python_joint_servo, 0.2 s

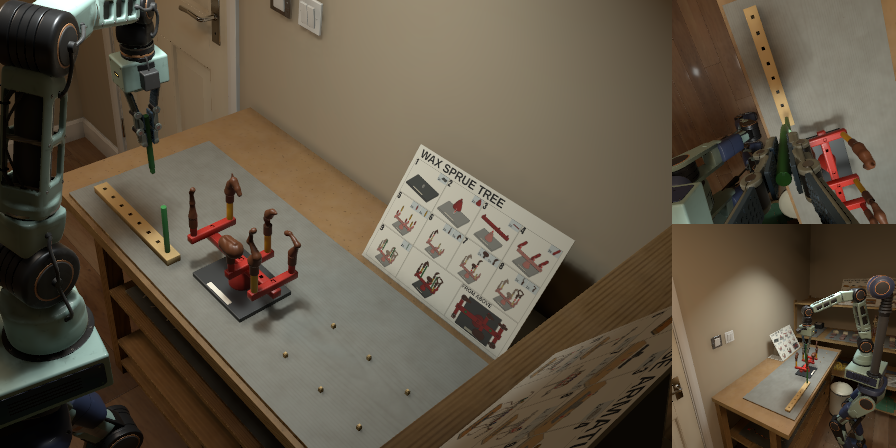R joints -22 10 27 101 -6 70 -46, 335 311 326, 2 0 -100, 99 11 2, 12. Torso joints 369. Base. Camera -68 -945 1164, 45 63 -63, 85 -53 8
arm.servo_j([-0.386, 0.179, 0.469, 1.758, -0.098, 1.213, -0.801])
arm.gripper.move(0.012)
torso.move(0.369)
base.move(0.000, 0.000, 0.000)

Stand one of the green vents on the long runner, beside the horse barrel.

arm.servo_j([-0.350, 0.138, 0.432, 1.718, -0.072, 1.293, -0.728])
arm.gripper.move(0.000)
